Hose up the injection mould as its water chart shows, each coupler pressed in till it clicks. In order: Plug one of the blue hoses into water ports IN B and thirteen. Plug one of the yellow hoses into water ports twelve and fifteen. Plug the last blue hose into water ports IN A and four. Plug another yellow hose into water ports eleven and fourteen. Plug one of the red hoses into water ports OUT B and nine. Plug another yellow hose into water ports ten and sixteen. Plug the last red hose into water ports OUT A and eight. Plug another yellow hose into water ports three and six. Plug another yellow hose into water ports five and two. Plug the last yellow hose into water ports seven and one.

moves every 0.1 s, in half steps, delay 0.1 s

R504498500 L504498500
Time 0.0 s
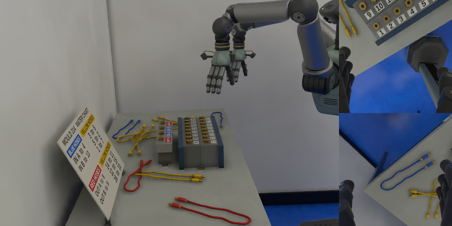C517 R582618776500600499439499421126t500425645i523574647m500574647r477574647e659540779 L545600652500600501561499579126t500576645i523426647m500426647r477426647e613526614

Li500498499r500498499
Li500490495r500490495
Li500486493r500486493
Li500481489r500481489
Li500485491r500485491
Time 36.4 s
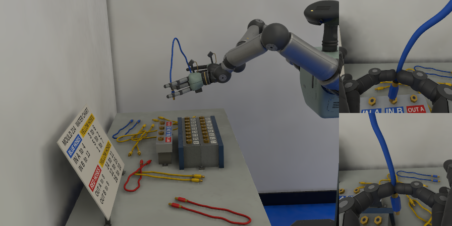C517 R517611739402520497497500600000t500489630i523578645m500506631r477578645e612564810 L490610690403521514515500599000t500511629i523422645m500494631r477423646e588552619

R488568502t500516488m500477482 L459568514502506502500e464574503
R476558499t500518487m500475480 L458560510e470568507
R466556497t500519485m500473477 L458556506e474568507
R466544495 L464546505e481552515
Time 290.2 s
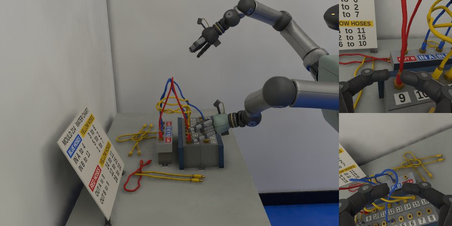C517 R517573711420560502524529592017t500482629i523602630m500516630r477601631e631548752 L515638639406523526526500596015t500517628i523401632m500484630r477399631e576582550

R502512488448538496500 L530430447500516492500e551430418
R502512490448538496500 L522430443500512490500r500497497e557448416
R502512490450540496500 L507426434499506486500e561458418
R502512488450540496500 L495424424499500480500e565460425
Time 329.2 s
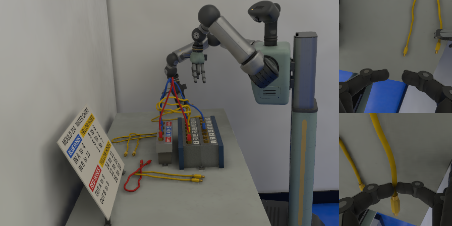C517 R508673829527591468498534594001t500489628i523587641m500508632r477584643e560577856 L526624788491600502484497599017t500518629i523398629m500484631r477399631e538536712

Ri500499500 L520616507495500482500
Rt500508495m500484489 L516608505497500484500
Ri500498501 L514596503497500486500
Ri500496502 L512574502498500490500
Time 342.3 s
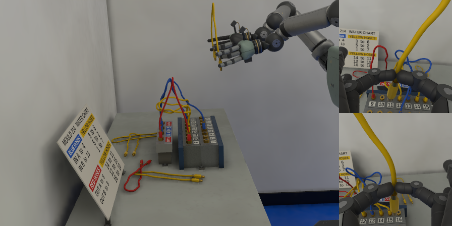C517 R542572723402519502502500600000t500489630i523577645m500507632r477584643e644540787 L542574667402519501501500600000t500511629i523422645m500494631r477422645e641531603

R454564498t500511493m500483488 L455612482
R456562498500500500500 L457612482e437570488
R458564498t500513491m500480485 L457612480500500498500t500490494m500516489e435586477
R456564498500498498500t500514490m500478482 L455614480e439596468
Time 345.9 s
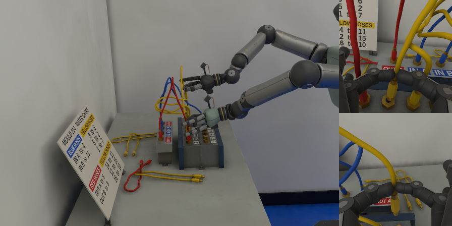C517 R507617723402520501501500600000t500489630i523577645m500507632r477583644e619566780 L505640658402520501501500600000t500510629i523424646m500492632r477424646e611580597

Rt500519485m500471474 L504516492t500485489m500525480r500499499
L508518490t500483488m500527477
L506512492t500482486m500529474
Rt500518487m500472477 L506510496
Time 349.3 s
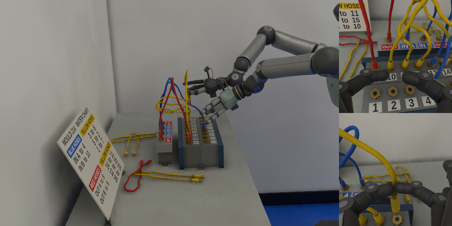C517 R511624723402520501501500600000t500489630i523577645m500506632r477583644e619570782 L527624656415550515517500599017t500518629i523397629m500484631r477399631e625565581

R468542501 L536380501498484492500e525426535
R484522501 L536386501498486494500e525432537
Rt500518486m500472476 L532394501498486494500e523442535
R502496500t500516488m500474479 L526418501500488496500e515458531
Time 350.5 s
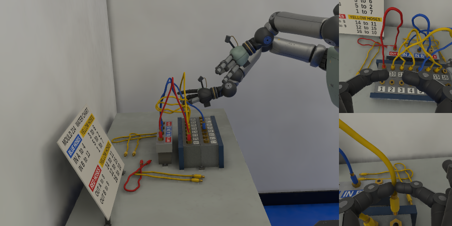C517 R504633724402520501501500600000t500489630i523576645m500507633r477586642e615576778 L539587656418557501502500600017t500518629i523397629m500484631r477399631e634543590

R504498502 L500500500
Rr500498501
Rr500497501
hold
Rr500497501
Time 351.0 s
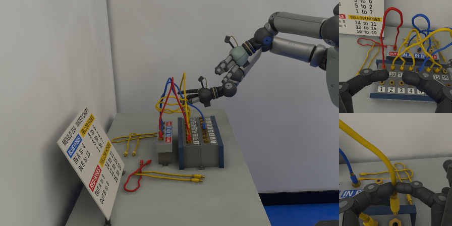C517 R504633724402520501501500600000t500489630i523577645m500507633r477580644e615576778 L538587656418557501502500600017t500518629i523397629m500484631r477399631e634543591

R508502500r500498501
R518510497
R522514497
R516516497e496520504
R506514500e496522504
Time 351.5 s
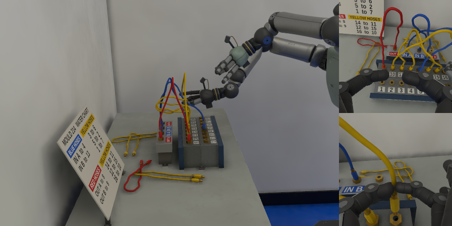C517 R506636724402521501501500600000t500489630i523577645m500507633r477578645e615576779 L538587656418557501502500600017t500518629i523397629m500484631r477399631e634543591

R500514500t500511493m500482487e494522500
R496512498m500483488r500499500e494518496
R496512498t500512492m500481486e494516494
R498510498t500510493m500483488
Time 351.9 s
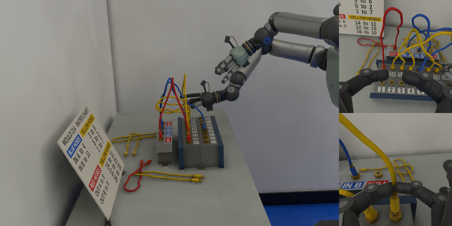C517 R506639723402521501501500600000t500489630i523577645m500507633r477578645e615580780 L538587656418557501502500600017t500518629i523397629m500484631r477399631e634543591

R502512498t500511493m500482487
R506516498t500513491m500479484
R510518496t500515490m500477482r500501500
R512518498500500498500t500516488m500475479
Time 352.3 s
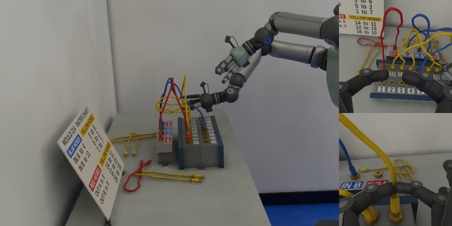C517 R506640723402520501501500600000t500489630i523577645m500507633r477577645e614581779 L539587656418557501502500600017t500518629i523397629m500484631r477399631e634543591

R510516498t500518486m500473476
Rt500519485m500471474
hold
hold
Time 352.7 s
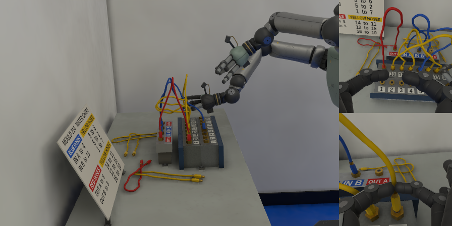C517 R507641723402520501501501600000t500489630i523577645m500507632r477578645e614582779 L539587656418557501502500600017t500518629i523397629m500484631r477399631e634543591

hold
R508516502
R512520502
R512526502
R506532502
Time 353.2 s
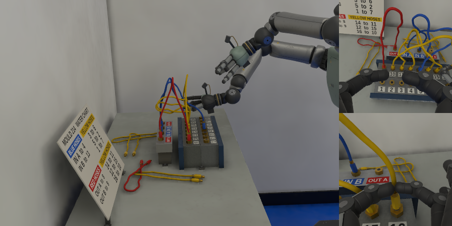C517 R508642723402520501502501600000t500489630i523577645m500507632r477578645e614582779 L539587656418557501502500600017t500518629i523397629m500484631r477399631e634543591

R504538500
R504542500
R504534502
hold
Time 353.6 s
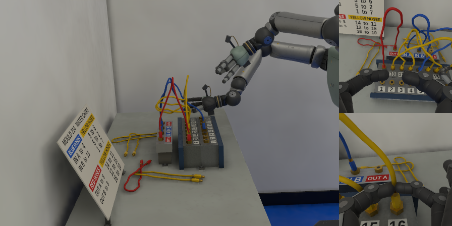C517 R508643723402519502502501600000t500489630i523577645m500507632r477578645e613583779 L539587656418557502502500600017t500518629i523397629m500484631r477399631e634543591

hold
R504516502i500501500 L498500502
R504500502t500514490i500507497m500478482r500506497
R504500502t500503496i500517490m500494493r500514492
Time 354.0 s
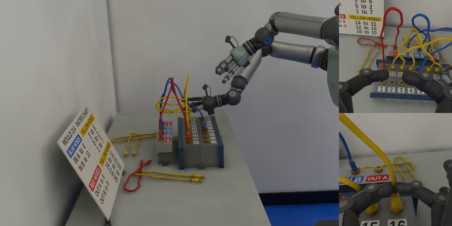C517 R508643723402520501502501600000t500489630i523578645m500507632r477578645e614583779 L539587656418557501502500600017t500518629i523397629m500484631r477399631e634543591

R506504500t500495499i500517489m500506498r500518489 L502496496
R522504499t500494499i500513491m500508498r500516489 L505492474500500496500
R538500498502498496500t500499501i500511491m500503500r500512491 L504488448500500492500
R542482498502494490500t500498500i500508494m500503500 L503484422500500488500
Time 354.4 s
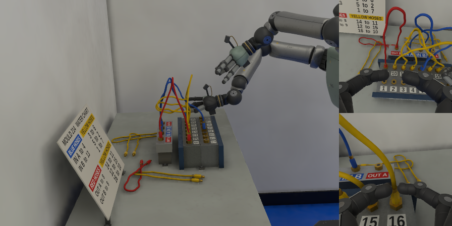C517 R511644723402521501501500600009t500486629i523596634m500512630r477597634e614582780 L538586652419559501502500600017t500518629i523397629m500484631r477399631e635544589

R540472500501490480500t500496500m500504500 L504482404499500484500
R540466500503484474500t500496500 L504482404499500484500
R542462504505482472500r500501499 L501484414499500486500e525506467
R545456512505482472500 L499488434500498490500e523494483
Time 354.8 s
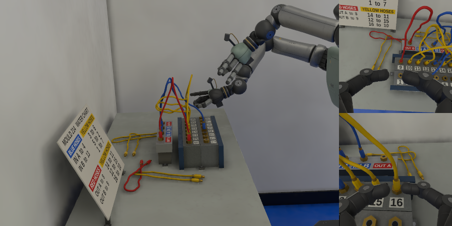C517 R519638723407536493492498600015t500483629i523603629m500516630r477602630e620577789 L539583632426567501502500600017t500518629i523397629m500484631r477399631e640546578

R547450518509484476500 L502492454500498492500e520488493
R553438530515486479500 L503494476500500496500e510492498
R560430542519488483500
R562424550522492487500
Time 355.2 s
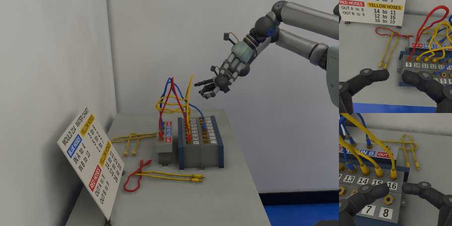C517 R530627728415552486479492598017t500482629i523603629m500516630r477602629e630568797 L539582624429571501501500600017t500518629i523397629m500484631r477399631e645545575

R562424552524494489500
R562420554526494489500
R560422554528494489500
R560422554526494489500e555460512
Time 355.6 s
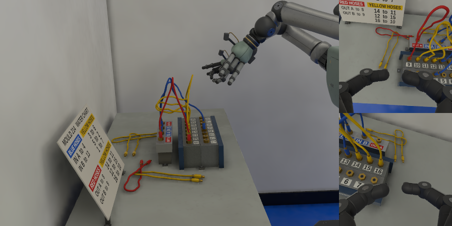C517 R544611739420560492473477594017t500482629i523603629m500516630r477602629e643558804 L539582624429571501501500600017t500518629i523397629m500484631r477399631e645545575

R560422554526494489500e556462510
R562422554526492489500e554468510
R562422552526492489500
R556428548524492489500
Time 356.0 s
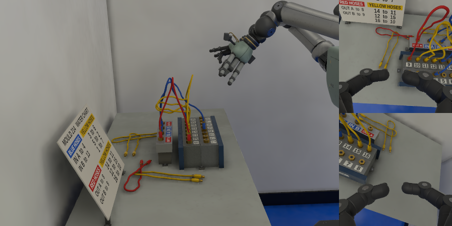C517 R557595751425566499466463586017t500482629i523603629m500516630r477602629e655551808 L539582624429571501501500600017t500518629i523397629m500484631r477399631e645545576

R548436542520494491500
R537452531516496493500
R527466521512498494500
R514482511
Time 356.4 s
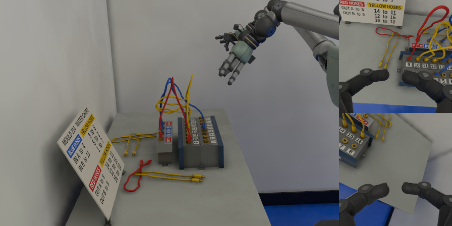C517 R566583760429570505460454579017t500482629i523603629m500516630r477603629e664547809 L539582624429571501501500600017t500518629i523397629m500484631r477399631e645545576

hold
hold
hold
hold
hold
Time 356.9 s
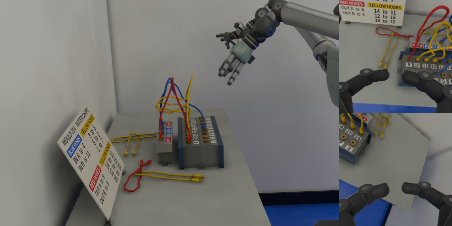C517 R567582761430571506459453578017t500482629i523603629m500516630r477603629e665546809 L539582624429571501501500600017t500518629i523397629m500484631r477399631e645545576

R502498498
hold
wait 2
B502500501
B507500505
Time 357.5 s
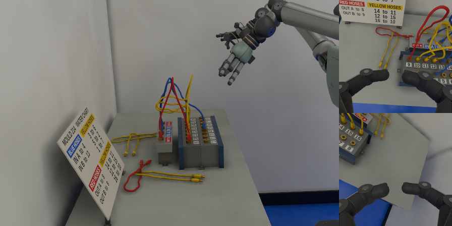C517 R567582760430571506459453578017t500482629i523603629m500516630r477603629e665546809 L539582624429571501501500600017t500518629i523397629m500484631r477399631e645545576

B514499511
B522499516
B529499521
B535499525
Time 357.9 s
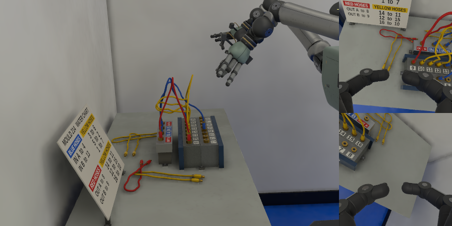C517 R558581755429571503456453577017t500482629i523603629m500516630r477603629e655546808 L534582618429571498497500600017t500518629i523397629m500484631r477399631e642545574

B541499530
B547499534
R502498498 B551499538
B554499540
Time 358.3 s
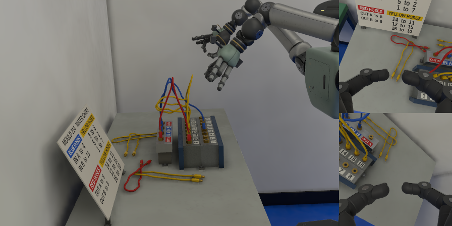C517 R533581741429571496449453572017t500482629i523603629m500516630r477603629e627546803 L523582602430570492488500599017t500518629i523397629m500484631r477399631e635545569

B557500542
B559500543
B558499543
B558499543
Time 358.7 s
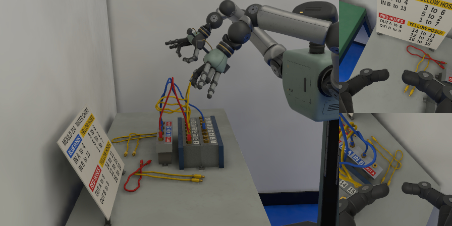C517 R502582718431571487440453565017t500482629i523603629m500516630r477603629e589546791 L510582579431571483475500597017t500518629i523397629m500484631r477399631e626545561

B557499542
B555499540
B552499538
B547499535
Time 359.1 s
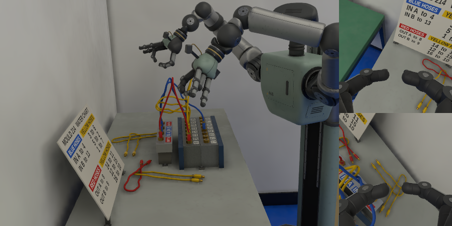C517 R475582692433571479433453557017t500482629i523603629m500516630r477603629e551546776 L500582555434571474463500593017t500518629i523397629m500484631r477399631e618545551

B542499532
B536499527
B531499523
B524499518
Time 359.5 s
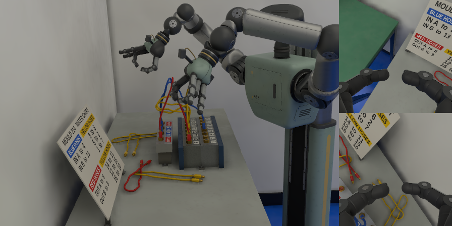C517 R458582671435571473428453551017t500482629i523603629m500516630r477603629e525546760 L495582537437571468455500589017t500518629i523397629m500484631r477399631e613545543

B517500512
B510500507
hold
hold
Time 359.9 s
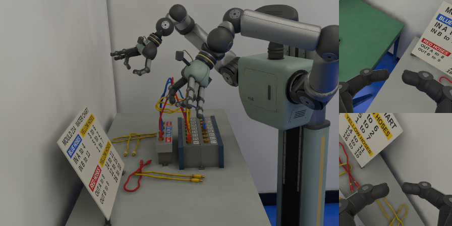C517 R452582662436571471426453548017t500482629i523603629m500516630r477603629e514546753 L494582530438571466452500588017t500518629i523397629m500484631r477399631e611545540

L504496504
hold
hold
hold
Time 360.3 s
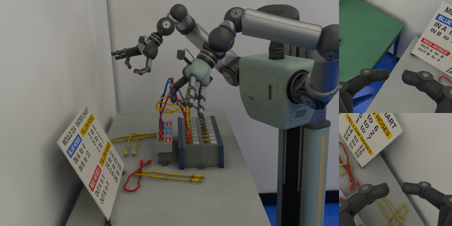C517 R452582663436571470426453548017t500482629i523603629m500516630r477603629e514546753 L494582531438571466452500588017t500518629i523397629m500484631r477399631e611545540

hold
hold
R508518492506500490500e499484478
R509540482513502477500e498468454
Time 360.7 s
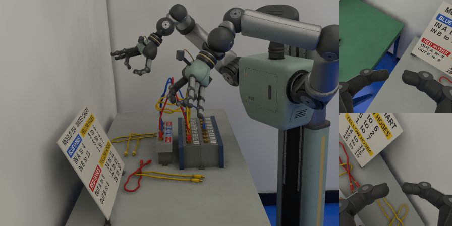C517 R452582663436571471426454548017t500482629i523603629m500516630r477603629e514546753 L494582530438571466452500588017t500518629i523397629m500484631r477399631e610545540

R513558471519502469500e491462430
R515570465523502463500e489460414
R517582465522502461500e482468403 L502500500
R517590469522504461500e482478399
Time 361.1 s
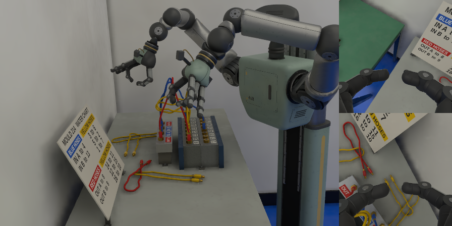C517 R455596657456588484416466543017t500482629i523603629m500516630r477603629e513538739 L494582530438571466452500588017t500518629i523397629m500484631r477399631e610545540

R515598475521504463500e472498405
R513604479519502469500e461520417
R509612484515500475500e453536432
R508620488513500477500
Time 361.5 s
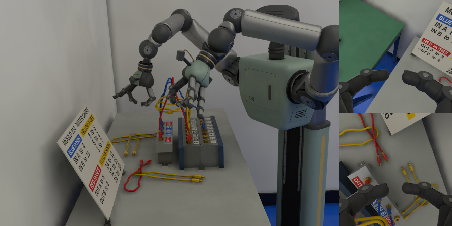C517 R459619651479598500411481541017t500482629i523603629m500516630r477603629e508537720 L494582530438571466452500588017t500518629i523397629m500484631r477399631e610545540

R508620492509502482500
R508622496507502484500
R508616498507502486500
R506604498508500488500
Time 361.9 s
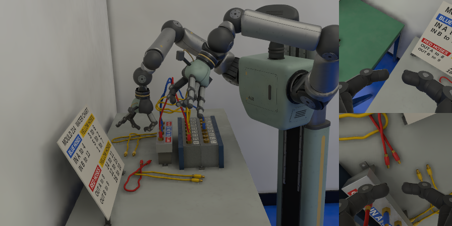C517 R460645650493599508409491541017t500482629i523603629m500516630r477603629e498549709 L494582530438571466452500588017t500518629i523397629m500484631r477399631e610545540

R504578496506500492500
R504554498502500494500
R504528500500500498500
hold
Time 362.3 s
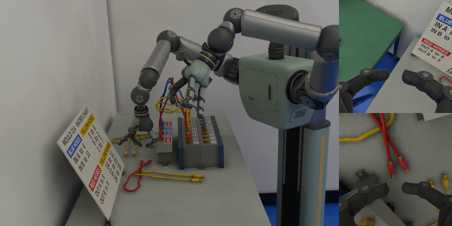C517 R461661649500599512409495540017t500482629i523603629m500516630r477603629e492558702 L494582530438571466452500588017t500518629i523397629m500484631r477399631e611545540

hold
hold
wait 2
R500498504
hold
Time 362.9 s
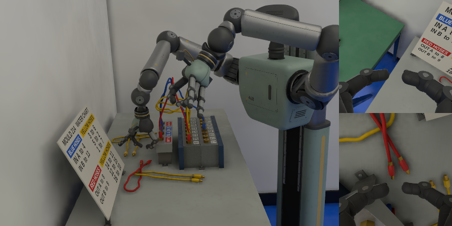C517 R461661649499599512409495540017t500482629i523603629m500516630r477603629e492559702 L494582530438571466452500588017t500518629i523397629m500484631r477399631e611545540

hold
hold
R504510496502514502500
R506520488504528504500
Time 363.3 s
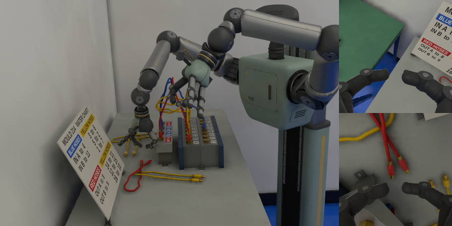C517 R461662649499599512409494542017t500482629i523603629m500516630r477603629e492559702 L494582530438571466452500588017t500518629i523397629m500484631r477399631e611545540

R505528482504538506500
R505532480504542506500
R507538486502534506500
R506542492502524506500
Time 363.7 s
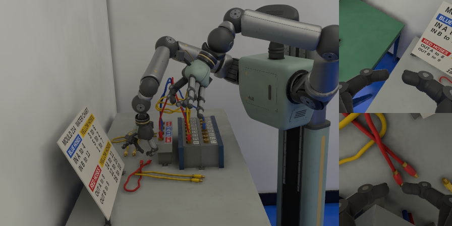C517 R462668645499599515425489565017t500482629i523603629m500516630r477603629e490564696 L494582530438571466452500588017t500518629i523397629m500484631r477399631e611545540

R504546498500512502500
R502548500
R500546502
R502538502500500502500
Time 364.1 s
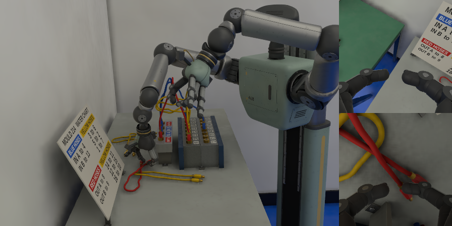C517 R462679644500599516430488571017t500482629i523603629m500516630r477603629e488571693 L494582530438571466452500588017t500518629i523397629m500484631r477399631e611545540

R502522502
Rt500503500m500501502
R502512504t500506500m500498502
hold
